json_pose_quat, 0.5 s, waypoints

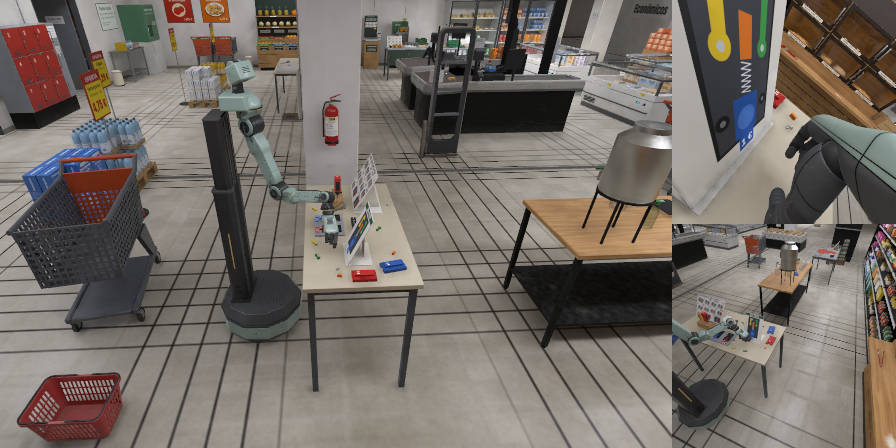R 542 -365 921, -1 2 -100, 12 -99 -2, 34, tips 21 20 133, 20 94 139, 8 52 89, -13 48 79. Base. Camera 557 -2141 2133, 0 85 -52, 100 0 0
{"arm": {"position": [0.542, -0.365, 0.921], "rotation": [0.010, -0.998, -0.060, 0.002], "gripper": 0.034, "thumb": [0.021, 0.020, 0.133], "index": [0.020, 0.094, 0.139], "middle": [0.008, 0.052, 0.089], "ring": [-0.013, 0.048, 0.079]}, "base": [0.000, 0.000, 0.000]}

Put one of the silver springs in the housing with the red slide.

{"arm": {"position": [0.548, -0.514, 0.919], "rotation": [0.000, -0.965, -0.263, -0.001], "gripper": 0.014, "thumb": [0.022, 0.032, 0.129], "index": [0.023, 0.078, 0.130], "ring": [-0.013, 0.048, 0.080]}}
